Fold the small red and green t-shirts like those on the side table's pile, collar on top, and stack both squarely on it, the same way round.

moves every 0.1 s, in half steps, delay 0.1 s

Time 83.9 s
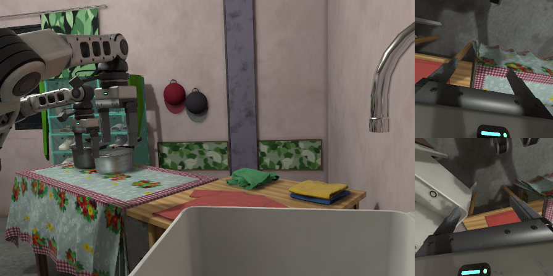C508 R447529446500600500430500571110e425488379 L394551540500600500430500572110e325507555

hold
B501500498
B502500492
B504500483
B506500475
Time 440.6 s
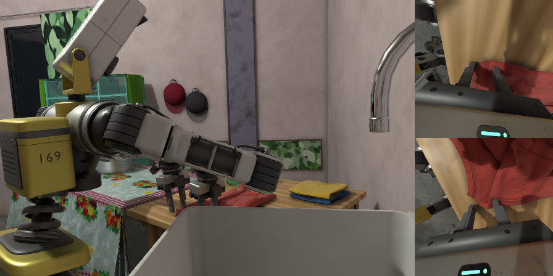C508 R496600506495599512574495568040e528547434 L470601534510599496574495567040e401550569

R500506500 L500504500
R500508500
R500508500 L500502500
R500508500 L500502500
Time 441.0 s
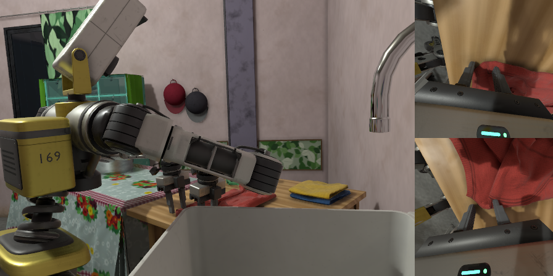C508 R496602506495599512574495568040e528547434 L470601534510599496574495567040e401550569

R500506500 L500504500
R500506500 L500504500
R500508500
R498508499 L500502500
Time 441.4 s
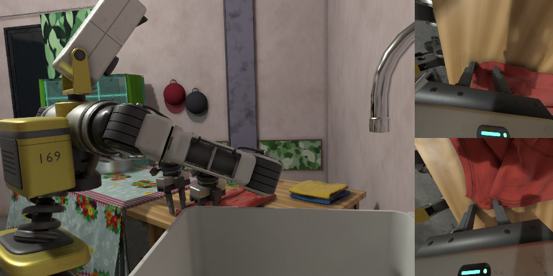C508 R496603506496599512574495568040e527548434 L470602534510599496574495567040e400550568

R498508499500500500500
hold
hold
R500508500 L502502501
R502506501 L503504502
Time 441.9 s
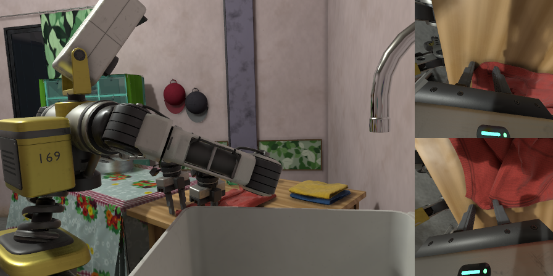C508 R496603506496599512574494568040e527548434 L470602534510599496574495567040e400550568

R503506502499500502494 L503504502500500500494
R503506502 L502504504
R503506502500500500490 L502504504500500500495
R505506503 L502504504
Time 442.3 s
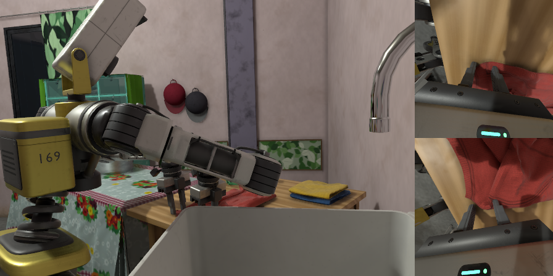C508 R497603507496599512573495568040e527548434 L471603534510599496574495567034e401551568

R505506503500500500484 L502504504499500502495
R505506503 L504506505
R502506501499500502495 L502506504500500500495
R503508502 L502506504
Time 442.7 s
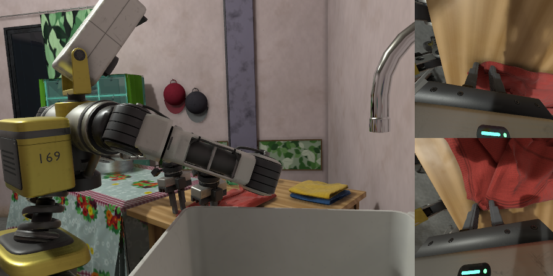C508 R497603507496599513573494568024e527548434 L472603535510599496574495567024e401550568

R503508502497500501495 L502506504499500502495
R505508503 L504508505
R503508502499502502493 L504508505500500500493
R503506502500502500493 L502508504500500500493
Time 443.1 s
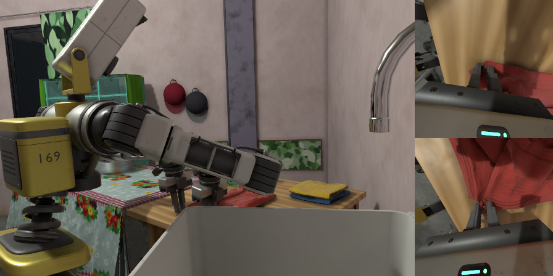C508 R498603508496599512573495568014e527548434 L472603535510599496574495567015e401550568

hold
R502508501
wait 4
R501506498
hold
hold
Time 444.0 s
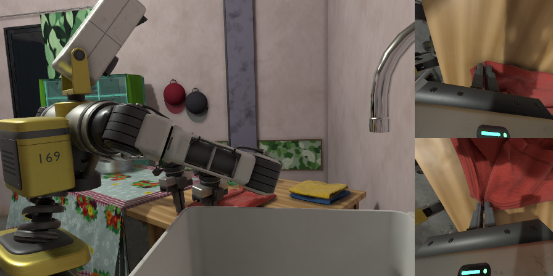C508 R498603508496599513574494567006e527548434 L473603536511599496574495567006e401550568

R502508501
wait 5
R501506498
hold
hold
R502508501
hold
L500508500500500500495
hold
L499508502
hold
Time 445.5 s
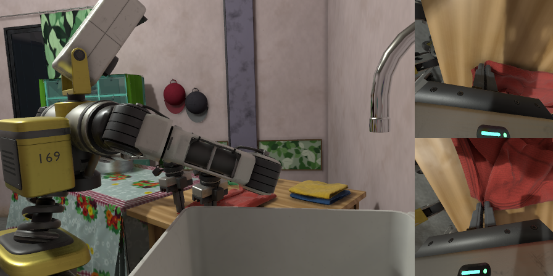C508 R498603508496599513574494567006e527548435 L473603536511599496574494567003e401550568

R501506498
hold
L499510502
R501508498
L499508502
hold
hold
hold
L499510502
hold
hold
L499508502
hold
hold
hold
hold
L499510502
hold
hold
L499508502
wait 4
L499510502
hold
hold
R502508501
hold
hold
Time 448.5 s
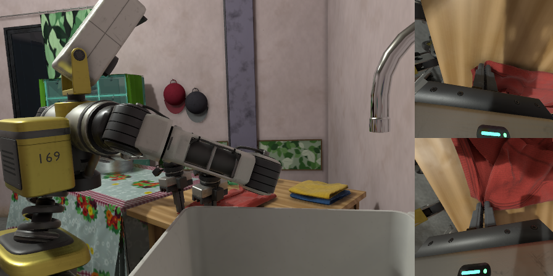C508 R498603508496599513574494567006e527548434 L473603536511599496574494567003e401550568

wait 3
R501506498 L499506502
R503494499500500500500 L499494502
R503480502501500498500 L501480503503498499500
R504466505502500497495 L504466505504498498500
R508456507505500496500 L508458507505500496500
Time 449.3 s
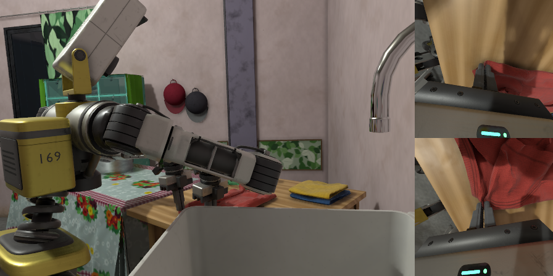C508 R499601508496599513574494567005e528547434 L473601536511599497574494567003e401550569

R513452510505500496500 L510454510505500496500
R515450513505500496500 L515452513505500496500
R520450518506500494500 L521448519504500493500
R525448524504500493500 L525448524506500494500
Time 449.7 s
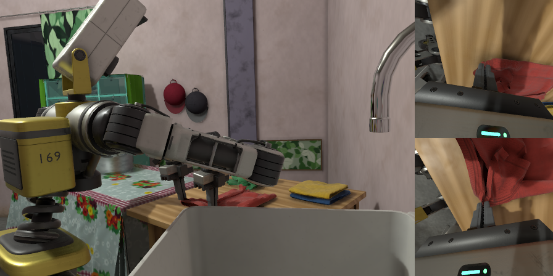C508 R501591510500599516573489567003e529543435 L475591538514599500573489567003e403545570

R533446531504500493500 L533446531506500494500
R539446536506500494500 L539448536506500494500
R545450542507500492500 L545450542507500492500
R551454548507500492500 L550454545507500492500
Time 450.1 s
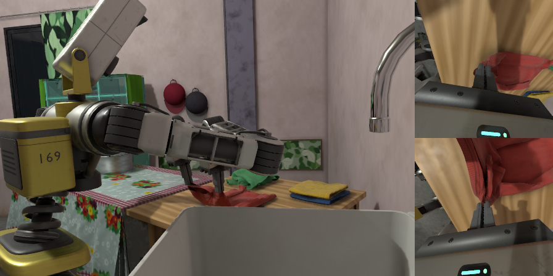C508 R508579517504598520573483567003e530537439 L482579545519598504573483567003e407539571

R556460551507500492500 L556460551507500492500
R561468554508500493500 L560468556507500492500
R562478557509500492500 L561478558507500492500
R564484558508500491500 L563486559509500492500
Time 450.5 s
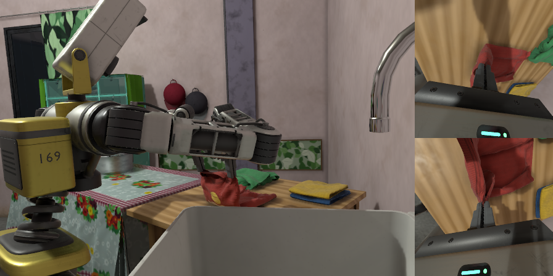C508 R520570527509597524572477566003e530532445 L494570555524597508572476566003e413534569

R562496557508500491500 L563494559509500492500
R562504557508500491500 L560504556508500491500
R557514554507500492500 L557514554508500491500
R553522549507500492500 L553522552507500492500
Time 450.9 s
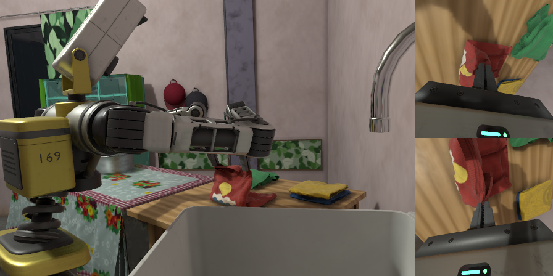C508 R534569540515594529570469564003e527530453 L507569568529595513570469564003e421531566

R548530544508500491500 L547530546508500493500
R543536538508500493500 L543536538508500493500
R535540532507500492500 L535542532507500492500
R529544526507500492500 L529544526507500492500
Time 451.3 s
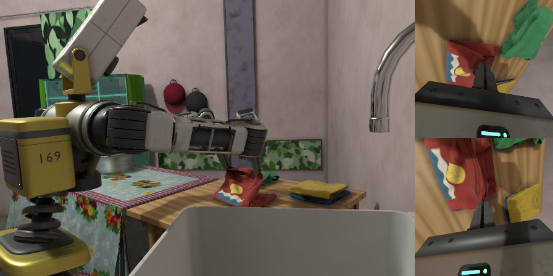C508 R544575549519592534568463563003e524531460 L518575577534592518569463562003e428532560

R522544522507500492500 L522544522507498492500
R519544515506500494500 L518544517506498494500
R512544511505500496500 L512542511505500496500
R508540507505500496500 L508542507505500496500e501512494
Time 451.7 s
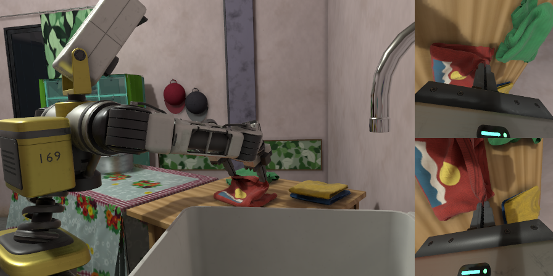C508 R549584554524590538566457561003e521535463 L523584582538590522566457561003e431535556

R504538505505500496500 L504538505503500495500
R503532502 L502530504503500495500
R502520501502500497500 L501518503
hold
